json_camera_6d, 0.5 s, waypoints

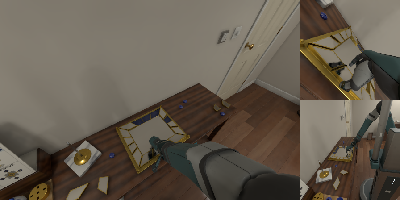R 42 274 677, 18 64 75, -55 -56 61, 37, tips 15 11 124, 16 84 126, 6 43 74. Base. Head 57 46. Camera 1514, 0 -70 -72
{"arm": {"position": [0.042, 0.274, 0.677], "rotation": [-0.812, 0.527, -0.252, -0.555, -0.561, 0.615], "gripper": 0.037, "thumb": [0.015, 0.011, 0.124], "index": [0.016, 0.084, 0.126], "middle": [0.006, 0.043, 0.074]}, "base": [0.000, 0.000, 0.000], "head": [1.000, 0.798]}

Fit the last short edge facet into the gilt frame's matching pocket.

{"arm": {"position": [0.092, 0.233, 0.683], "rotation": [-0.923, 0.349, -0.163, -0.364, -0.652, 0.665], "gripper": 0.039, "thumb": [0.015, 0.010, 0.124], "index": [0.015, 0.084, 0.126], "middle": [0.006, 0.043, 0.074]}, "base": [0.000, 0.000, 0.000], "head": [0.999, 0.798]}
